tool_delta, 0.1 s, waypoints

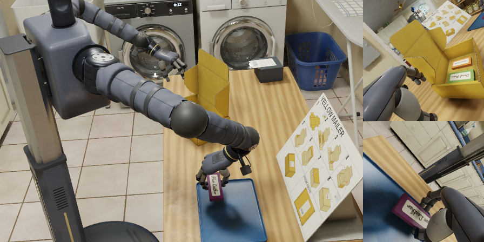R 40 1021 1174, -1 98 21, -100 0 -4, 40, tips 15 17 124, 24 72 125, 6 72 125, -10 43 56, -22 42 51. L -86 940 1788, 32 93 -17, -83 36 42, 73, tips 15 -3 124, 24 -90 126, 6 -91 125, -10 -40 66, -21 -39 60. Base. Camera 1084, -4 55 84, 100 7 0

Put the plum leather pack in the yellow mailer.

R405509499505500524485t501517497i499492498m500493498r500500500l500500500 L499501501500500500501t500500500i500499500m500499500r500500499l500500498
